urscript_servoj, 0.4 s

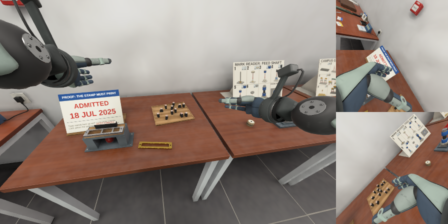R joints 156 73 81 132 75 -2 64, 445 -236 271, 62 74 -25, 63 -66 -41, 81, tips 13 -10 103, 18 89 104, 3 90 105, -11 90 102. L joints 170 31 68 109 81 -6 93, 478 159 381, 86 -46 -21, -34 -84 42, 81, tips 13 10 103, 18 -89 104, 3 -89 105, -11 -90 102. Torso joints 529. Base. Camera 138 -9 475, 79 -8 -61, -10 -100 0
servoj([2.7165, 1.2759, 1.4169, 2.3032, 1.3130, -0.0426, 1.1236]) # right
rq_move(0) # right
set_thumb([0.013, -0.010, 0.103]) # right
set_index([0.018, 0.089, 0.104]) # right
set_middle([0.003, 0.090, 0.105]) # right
set_ring([-0.011, 0.090, 0.102]) # right
servoj([2.9621, 0.5407, 1.1949, 1.9000, 1.4080, -0.1052, 1.6211]) # left
rq_move(0) # left
set_thumb([0.013, 0.010, 0.103]) # left
set_index([0.018, -0.089, 0.104]) # left
set_middle([0.003, -0.089, 0.105]) # left
set_ring([-0.011, -0.090, 0.102]) # left
set_torso([0.529])
set_base([0.000, 0.000, 0.0000])

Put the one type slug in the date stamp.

servoj([2.7127, 1.2577, 1.4153, 2.2998, 1.3100, -0.0385, 1.1350]) # right
servoj([2.9581, 0.5540, 1.1896, 1.9030, 1.4042, -0.0998, 1.6138]) # left
set_base([0.004, 0.010, 0.0123])
